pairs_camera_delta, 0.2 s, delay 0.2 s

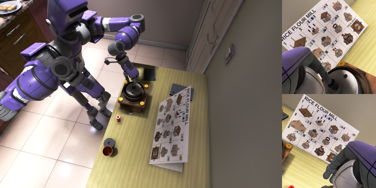R -200 22 730, -1 55 83, 94 29 -19, 14, tips 15 33 125, 21 61 125, 4 61 125, -13 61 122. L -59 -67 922, -1 58 81, -80 -49 35, 14, tips 15 -26 124, 15 -67 124, 6 -44 74, -10 -40 66. Base. Camera 1786, 1 -55 -83

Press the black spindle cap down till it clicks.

R: position x=+1 y=+1 z=+0 thumb thumb_x=+0 thumb_y=+0 thumb_z=+0 ring ring_x=+0 ring_y=+0 ring_z=+0 | L: position x=-3 y=+11 z=+20 rotation rx=+1.3 ry=-0.8 rz=+0.6 grip=+1 thumb thumb_x=+0 thumb_y=+0 thumb_z=+0 index index_x=+0 index_y=-3 index_z=+2 middle middle_x=+0 middle_y=+0 middle_z=+0 ring ring_x=+0 ring_y=+0 ring_z=+0 | base forward=+0 left=+0 turn_left=+0.0
